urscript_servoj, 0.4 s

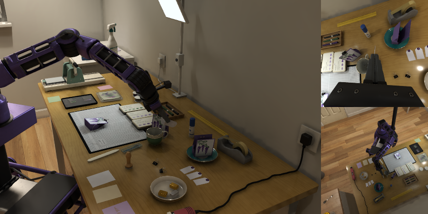R joints 131 -67 115 79 -82 -68 -64, 671 257 152, 31 48 -82, 55 -80 -26, 0. Torso joints 86. Camera 976 -808 710, -27 87 -41, 95 30 1
servoj([2.2945, -1.1689, 2.0064, 1.3825, -1.4258, -1.1939, -1.1206])
rq_move(255)
set_torso([0.086])

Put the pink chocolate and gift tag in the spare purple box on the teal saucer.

servoj([2.3404, -1.2947, 1.9408, 1.1309, -1.4195, -0.9346, -1.0202])
